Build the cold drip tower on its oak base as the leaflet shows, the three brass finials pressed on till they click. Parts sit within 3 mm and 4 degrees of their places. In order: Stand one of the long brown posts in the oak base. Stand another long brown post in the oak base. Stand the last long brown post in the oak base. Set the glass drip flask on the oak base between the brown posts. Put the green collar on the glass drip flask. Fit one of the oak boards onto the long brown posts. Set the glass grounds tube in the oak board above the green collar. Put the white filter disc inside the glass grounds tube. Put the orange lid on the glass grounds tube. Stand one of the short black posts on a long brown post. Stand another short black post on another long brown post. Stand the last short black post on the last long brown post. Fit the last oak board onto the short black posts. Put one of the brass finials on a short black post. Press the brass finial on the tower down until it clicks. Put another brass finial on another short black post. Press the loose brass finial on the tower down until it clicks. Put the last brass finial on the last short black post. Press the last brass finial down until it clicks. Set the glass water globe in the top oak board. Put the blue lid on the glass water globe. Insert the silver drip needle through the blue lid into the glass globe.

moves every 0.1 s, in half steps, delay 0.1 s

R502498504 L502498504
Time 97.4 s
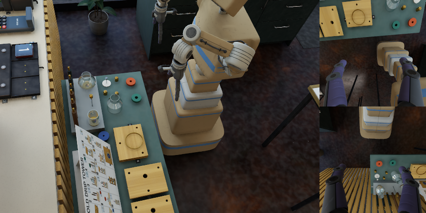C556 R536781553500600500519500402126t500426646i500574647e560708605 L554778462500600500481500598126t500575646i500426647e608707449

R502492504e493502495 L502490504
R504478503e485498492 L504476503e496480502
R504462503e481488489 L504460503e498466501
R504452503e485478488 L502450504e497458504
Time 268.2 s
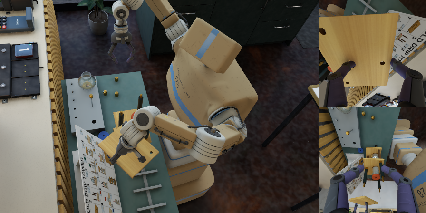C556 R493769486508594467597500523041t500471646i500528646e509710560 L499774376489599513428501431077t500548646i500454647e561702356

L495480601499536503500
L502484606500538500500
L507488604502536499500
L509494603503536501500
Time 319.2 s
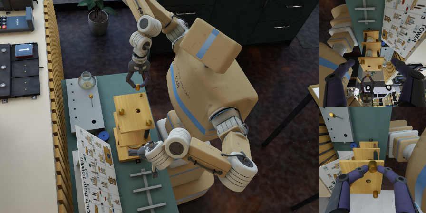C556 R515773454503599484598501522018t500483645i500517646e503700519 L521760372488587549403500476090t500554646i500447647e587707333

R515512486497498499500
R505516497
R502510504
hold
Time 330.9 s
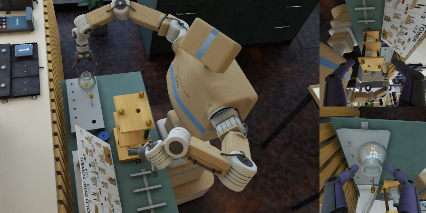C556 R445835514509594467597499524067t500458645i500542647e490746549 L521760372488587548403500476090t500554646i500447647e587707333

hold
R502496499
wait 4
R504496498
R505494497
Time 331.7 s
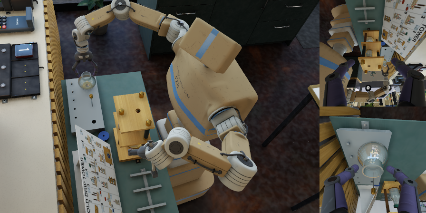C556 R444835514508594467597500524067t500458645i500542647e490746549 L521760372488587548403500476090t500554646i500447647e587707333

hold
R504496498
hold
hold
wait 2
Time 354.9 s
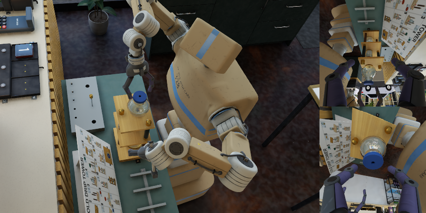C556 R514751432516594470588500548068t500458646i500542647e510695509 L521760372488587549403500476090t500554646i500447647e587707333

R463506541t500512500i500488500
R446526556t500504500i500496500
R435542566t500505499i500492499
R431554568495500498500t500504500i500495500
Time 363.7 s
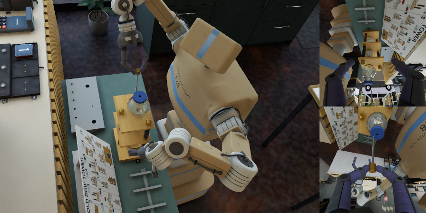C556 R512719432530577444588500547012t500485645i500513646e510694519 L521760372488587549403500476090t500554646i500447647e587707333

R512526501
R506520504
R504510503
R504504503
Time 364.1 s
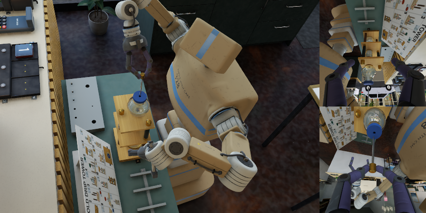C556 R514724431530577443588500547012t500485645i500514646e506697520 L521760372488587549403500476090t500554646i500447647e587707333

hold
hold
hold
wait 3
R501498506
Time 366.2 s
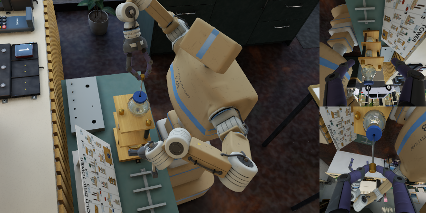C556 R514727432530577444588500547012t500485645i500514646e505698521 L521760372488587549403500476090t500554646i500447647e587707333

R504522503
R504534503
R502542504
R502542504
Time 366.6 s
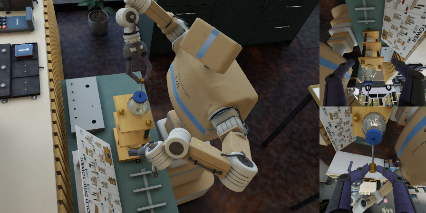C556 R514734431530577444588501547012t500485645i500514646e501703522 L521760372488587549403500476090t500554646i500447647e587707333

R502538504
R503536505
R502536504
R504540503
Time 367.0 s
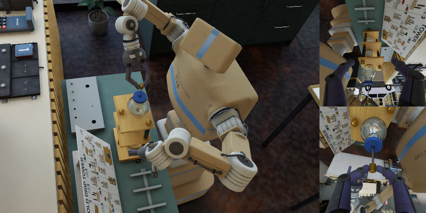C556 R514743432530577444588501547012t500485645i500514646e496709524 L521760372488587549403500476090t500554646i500447647e587707333

R504542503
R502542504
R502540504
R502538504
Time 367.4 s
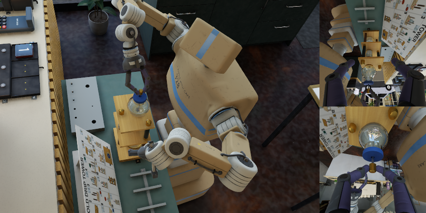C556 R514752431530577444588501548012t500485645i500514646e493715525 L521760372488587549403500476090t500554646i500447647e587707333

R502524504
hold
hold
hold
hold
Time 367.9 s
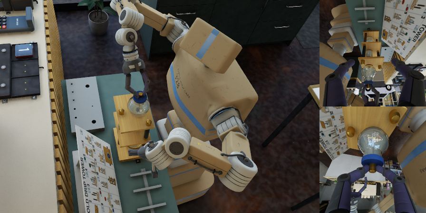C556 R514755432530577444588501548012t500485645i500513646e492717525 L521760372488587549403500476090t500554646i500447647e587707333

Rt500507497i500489496
Rt500499500i500499500
Rt500498500i500502500
Rt500496500i500504500
Rt500491500i500511500
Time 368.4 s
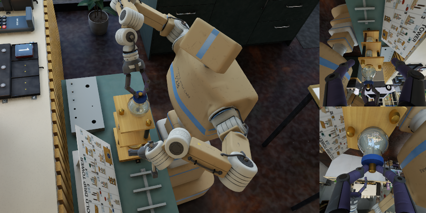C556 R514755432530577444588501548016t500483645i500515646e492717525 L521760372488587549403500476090t500554646i500447647e587707333

Rt500489500i500512500
Rt500489501i500513501
Rt500492501i500510501
Rt500498501i500508501
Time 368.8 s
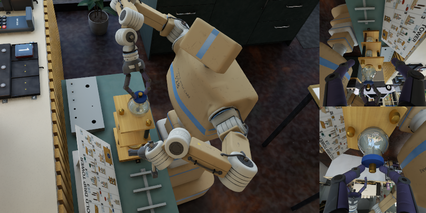C556 R514756432530577444588501548038t500471646i500525646e492717525 L521760372488587549403500476090t500554646i500447647e587707333

Rt500503500
R504492503t500504500i500505501
R504478503t500503500
R501452502500500500500i500499501
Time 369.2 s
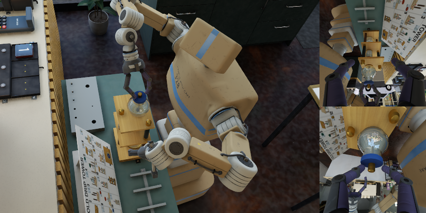C556 R514754432530577444588500547041t500474646i500531647e492716525 L521760372488587549403500476090t500554646i500447647e587707333

R501428502t500501500i500495500
R504424503
R504444503i500496500
R501468502i500498500
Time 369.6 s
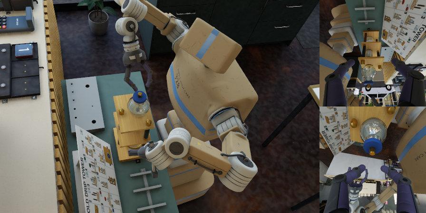C556 R515740432530577444588500548035t500474646i500526647e497707523 L521760372488587549403500476090t500554646i500447647e587707333

R501486502
R502496504
hold
hold
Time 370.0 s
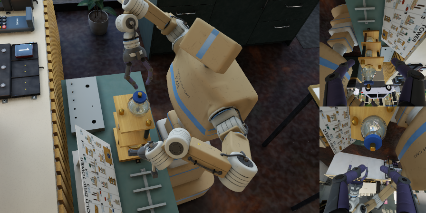C556 R514738431530577444588500548035t500474646i500525647e498707523 L521760372488587549403500476090t500554646i500447647e587707333

hold
hold
hold
hold
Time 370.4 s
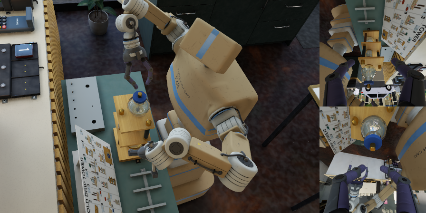C556 R514738431530577444588500548035t500474646i500525647e498707523 L521760372488587549403500476090t500554646i500447647e587707333

hold
hold
hold
hold
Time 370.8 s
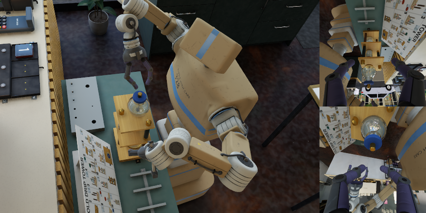C556 R514738431530577444588500548035t500474646i500525647e498707523 L521760372488587549403500476090t500554646i500447647e587707333

done
